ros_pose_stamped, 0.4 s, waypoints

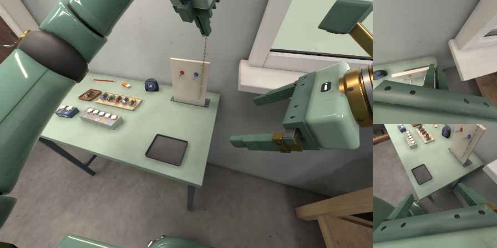R 395 -79 1066, 38 56 -73, 89 -44 13, 110. L 670 39 1154, 59 -33 -74, -51 -86 -2, 5. Camera 205 14 1237, 67 12 -74, 18 -98 0
right_pose: {position: {x: 0.3953, y: -0.0790, z: 1.0662}, orientation: {x: -0.778, y: -0.511, z: -0.339, w: 0.140}}
right_gripper: {position: 0.1100}
left_pose: {position: {x: 0.6698, y: 0.0388, z: 1.1536}, orientation: {x: 0.898, y: -0.247, z: 0.352, w: 0.088}}
left_gripper: {position: 0.0051}

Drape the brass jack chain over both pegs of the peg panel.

right_pose: {position: {x: 0.3954, y: -0.0788, z: 1.0660}, orientation: {x: -0.778, y: -0.511, z: -0.339, w: 0.140}}
left_pose: {position: {x: 0.6721, y: 0.0547, z: 1.1541}, orientation: {x: 0.898, y: -0.247, z: 0.352, w: 0.088}}
left_gripper: {position: 0.0000}
